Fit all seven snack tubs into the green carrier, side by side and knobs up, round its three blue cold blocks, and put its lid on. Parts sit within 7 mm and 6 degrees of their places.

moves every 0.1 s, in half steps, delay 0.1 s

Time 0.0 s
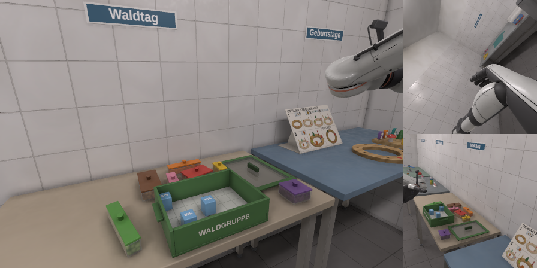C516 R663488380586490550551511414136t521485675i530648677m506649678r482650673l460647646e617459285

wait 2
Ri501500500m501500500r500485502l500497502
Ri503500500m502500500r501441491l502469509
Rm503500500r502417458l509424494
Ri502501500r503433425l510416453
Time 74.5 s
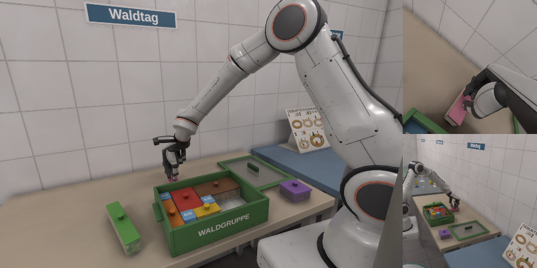C516 R464595442500600500449500586010t522550676i534580678m509582677r486557588l470557579e551471363

Rr500501496l500501497
Rr500501496l500501497
hold
Rr500501496l500501497
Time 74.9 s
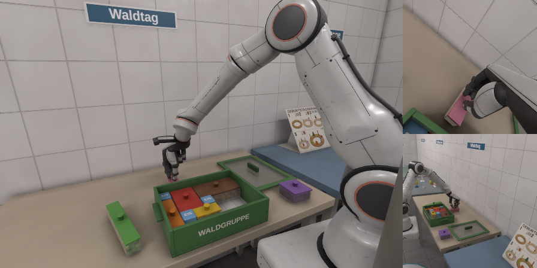C516 R464595442500600500450500586010t522550676i534580678m509582678r486558583l470558575e551471363

hold
R502496499
R502484499r499502498l500501499
R504466500
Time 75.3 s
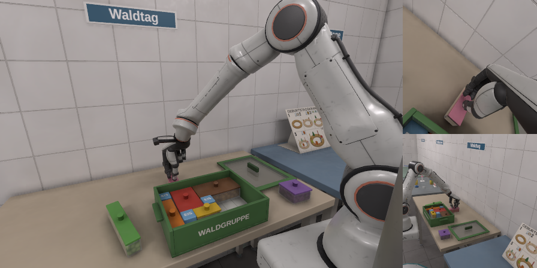C516 R464594442500600500450500586010t522550676i534580678m509582678r486559580l469559573e551471362

R515444505
R530430509500498500500
R553430517
R571438525
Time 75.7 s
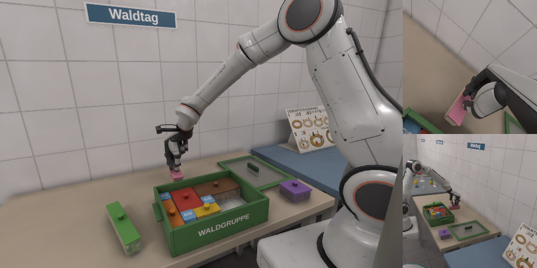C516 R470581444500600500449500586010t522550676i534580678m509582678r486560580l469560572e559466358

R585448532500498500500
R590458534
R593466535
R594472534499498498500
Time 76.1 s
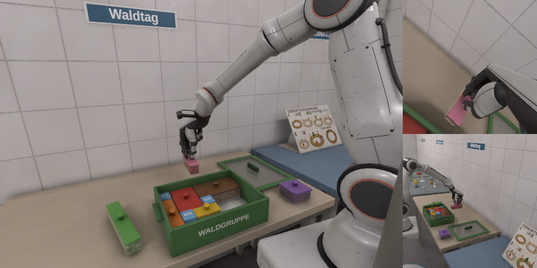C516 R488572452499600501448499585010t522550676i534580678m509582678r486560580l469560572e569463354

R597478535
R597482535499498498500
R595484536500498500500
R595486536500496500500
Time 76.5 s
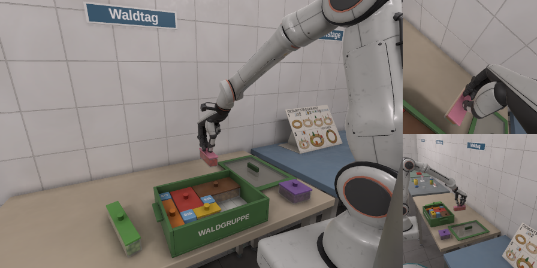C516 R508568460499600500447499585010t522550676i534580678m509582678r486560580l469560572e576461352

R597490535
R597492535
R597494535499498498500
R593494535
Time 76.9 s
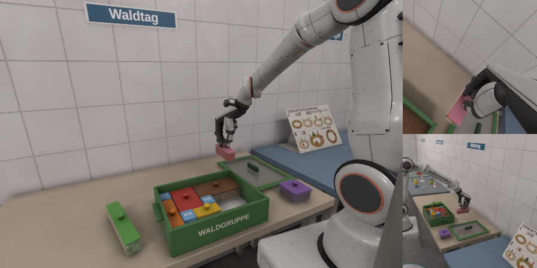C516 R529567468499600500445500584010t522550676i534580678m509582678r486560580l469560572e580461353

R580496530501498497500
R566496522
R550498516
R540498514500498500500
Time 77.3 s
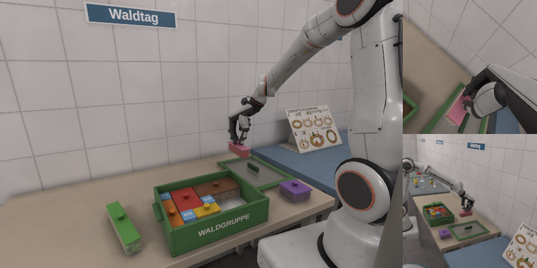C516 R544566473500600500444500583010t522550676i534580678m509582678r486560580l469560572e582461355

R525498507
hold
hold
hold
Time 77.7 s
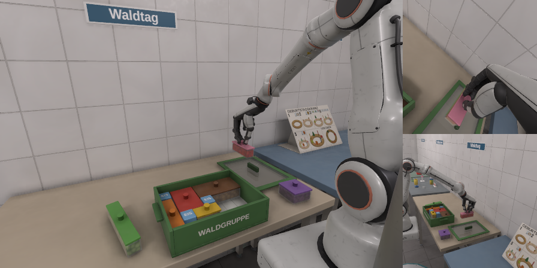C516 R547567475500600500444500583010t522550676i534580678m509582678r486560580l469560572e583462356

R502496499
hold
B497501500
B490505500
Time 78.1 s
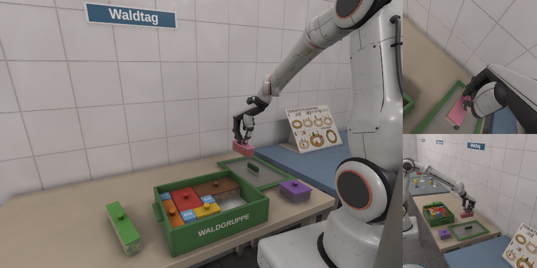C516 R547566475500600500444500583010t522550676i534580678m509582678r486560580l469560572e583462356

B479510500
R500496494 B468515500
B459520500
Rm499489495 B451524500
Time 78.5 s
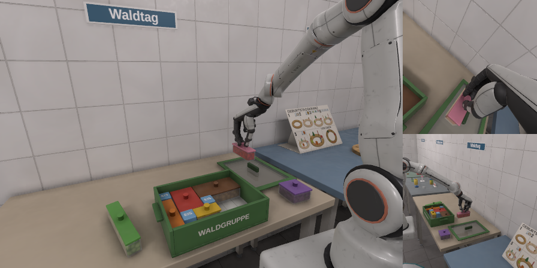C516 R545566461500600500444500583010t522550676i534580678m509582678r486560580l469560572e581462342

B446526500
B442527500
B441528500
B442528500
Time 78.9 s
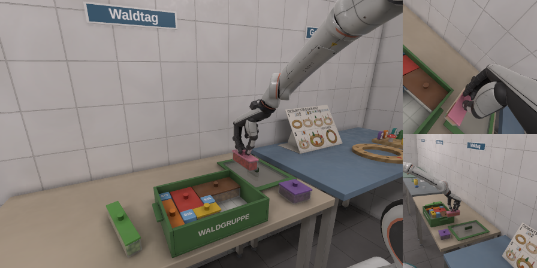C516 R541566434500600500444500583010t522550676i534580678m509582678r486560580l469560572e577462315

B446527500
B451524500
B458520500
B467516500
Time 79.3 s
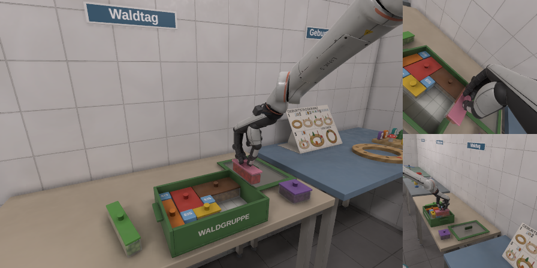C516 R538566410500600500444500583010t522550676i534580678m509582678r486560580l469560572e574462292

B477511500
B489505500
hold
hold
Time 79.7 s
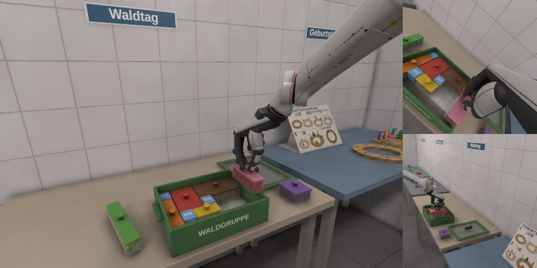C516 R537566403500600500444500583010t522550676i534580678m509582678r486560580l469560572e573462285

hold
hold
R501498497
R499506498
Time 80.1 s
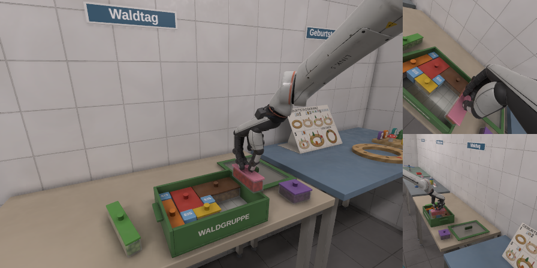C516 R537567404500600500444500583010t522550676i534580678m509582678r486560580l469560572e573462285

R498514496500498500500
R498522494
R498524496500498500500
R500528496
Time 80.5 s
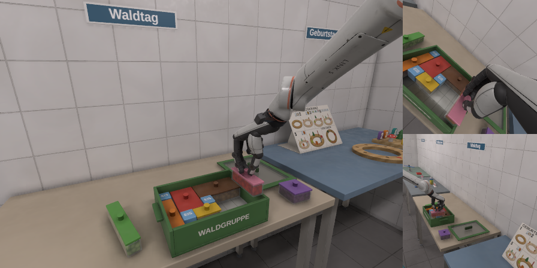C516 R536571403500600500443500582010t522550676i534580678m509582678r486560580l469560572e573462287

R501530497
R503530497
R503528497500500500500
R501528497
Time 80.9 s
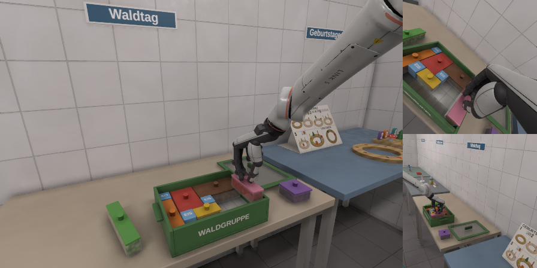C516 R537578403500600499442501582010t522550676i534580678m509582678r486560580l469560572e572463290

R501530497
R503530497
R504532498
R504534500
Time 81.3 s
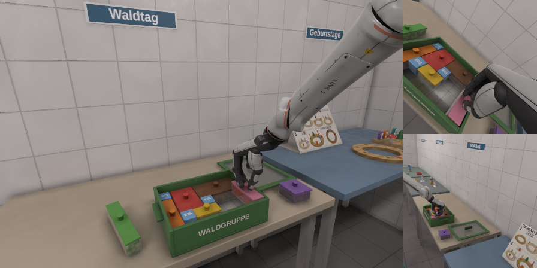C516 R537585403500600499442501582010t522550676i534580678m509582678r486560580l469560572e572464294

R504534500
R504528498
R503520497
R501508497
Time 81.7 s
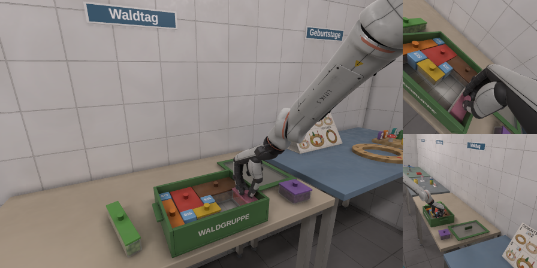C516 R537592403500600499442501582010t522550676i534580678m509582678r486560580l469560572e571466298

R501502497
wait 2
Rt501511497i498494498m500495498
R502496499t501500500i500499500m500499500
Rt500499500i500501500m500501500
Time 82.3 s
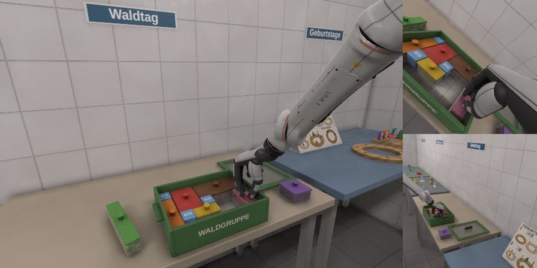C516 R537593403500600499442501582011t522549676i534581678m509582678r486560580l469560572e571466298

Rt500499500i500501500m500502500
R499496498t500499500i500502500m500502500
R499492498t500498500i500503500m500503500
R501482497t499491500i500513500m500509500r500500504l501497503
R504470498t499493500i499510500r500498505l500498504
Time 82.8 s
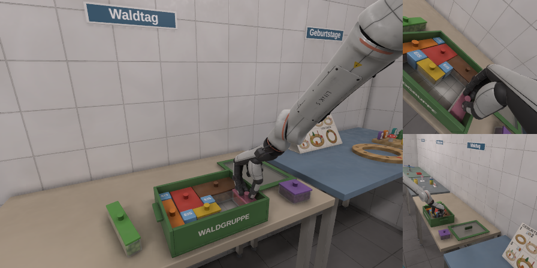C516 R537592403500600499442501582018t522546677i535584678m509586678r486560580l469560573e572466297

R515454505t500496500r500496506l501497507
R532448510500498500500r500498508l501499505
R560460520
R584478530500498500500r500501505l501500502
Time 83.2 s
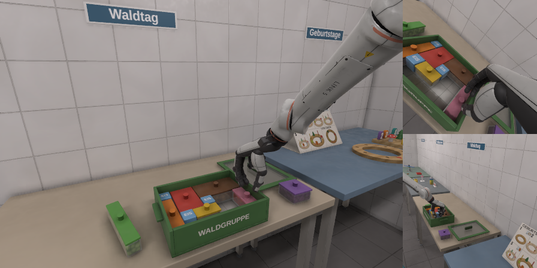C516 R542582405500600500442500581032t522540677i534593678m509593678r486557589l469556580e574464294

R595492536500496500500r500500503l500500502
R597496535r500500503l500500502
R596498534500498500500l500500502
R594500534500496500500
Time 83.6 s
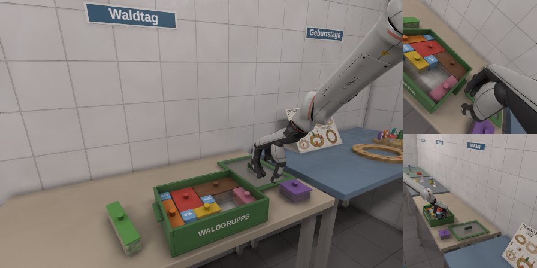C516 R562581413500600500440500580032t522540677i534593678m509593678r486557593l469556582e580467300

R594506534l501499501
R592510533502498499500l501499501
R581516529502498499500
R564524523
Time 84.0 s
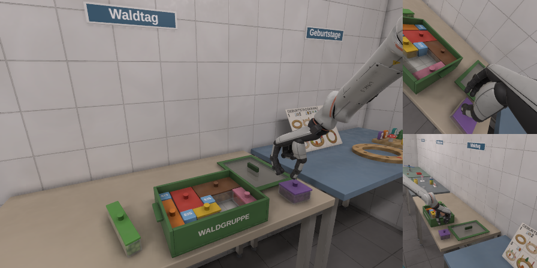C516 R582582421500600500438500578032t522540677i534593678m509593678r486557594l470555584e587473309

R540528514
R517524504502500499500
R504512498
hold
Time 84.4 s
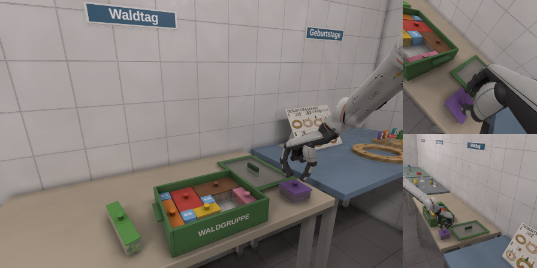C516 R590588424499600500437500578032t522540677i534593678m509593678r486557594l470555584e590476313

hold
hold
hold
R498498496
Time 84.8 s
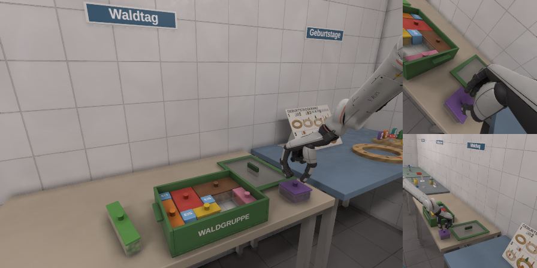C516 R590588424500600500437500578032t522540677i534593678m509593678r486557594l470555584e590476313

R497498497
hold
hold
hold
R503508497t500505500i500493500m500495500
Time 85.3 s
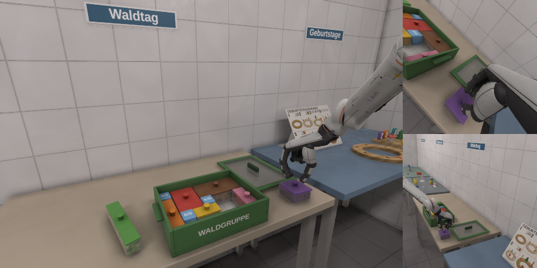C516 R589588424500600500437500578032t522540677i534593678m509593678r486557594l470555584e590476313

R505518496
R503526497t500505500i500493500m500494500
R499524498500500500500t500504500i500493500m500494500
R499518498t500504500i500493500m500494500
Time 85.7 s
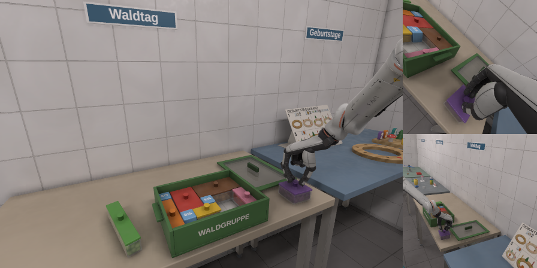C516 R590593423500600500437500578018t522546677i534584679m509586678r486557594l470555584e591477315

R499508498t500504500i500493499m500494500
Rt499500500i500497499m500499500
R500500496t500508497i499495498m500497498r500500498l500500499
Rt501517494i498492497m500493496r500500496l501501497
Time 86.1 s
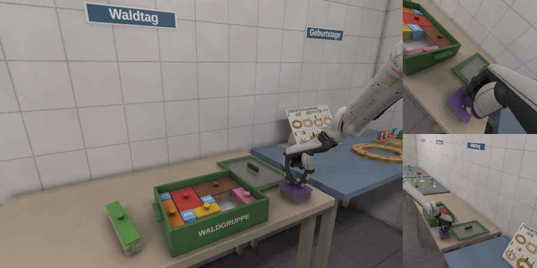C516 R590595423500600500437500578013t521547677i534580678m509583678r486557594l470555584e591477315

Rt502523492i497489496m499490495r500500496l501501496
Rr500500496l501501496
Rr500500496l501501497
Ri498489496r500500496l501501497
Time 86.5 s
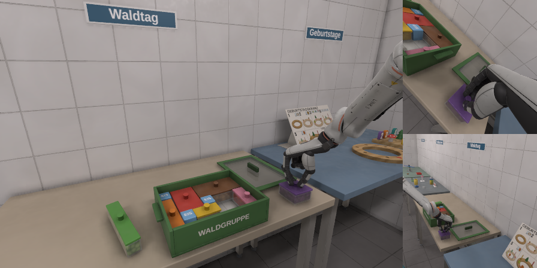C516 R590595423500600500437500578010t521550676i533579678m508582678r486557588l470557579e591477315

Rr500501496l500501497
hold
R499498498m500490496r500501496l500501497
R499496498
